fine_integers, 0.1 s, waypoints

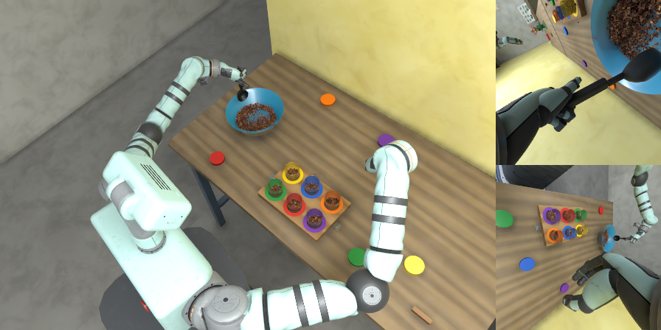R 616 -216 328, 61 -20 -77, -23 88 -41, 26, tips 13 20 104, 17 59 105, 4 59 105. L 663 455 221, 92 15 -37, -15 99 4, 0, tips 55 -81 66, 19 -34 51, 4 -35 46. Base. Camera 58 -500 1292, 26 49 -83, 76 -63 -13
61580,-21569,32823,-4789,24518,-4355,2643,1260,1997,10425,1732,5891,10523,388,5908,10484,66286,45474,22138,-1174,19437,1368,0,5518,-8053,6641,1888,-3395,5068,431,-3527,4590,0,0,0

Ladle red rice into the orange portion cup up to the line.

61542,-21652,32831,-4788,24518,-4349,2606,1220,2014,10465,1735,5887,10526,387,5892,10478,66137,44784,18651,-1046,19448,1329,0,5435,-8034,6736,1951,-3567,4770,438,-3964,4505,6,5,-1
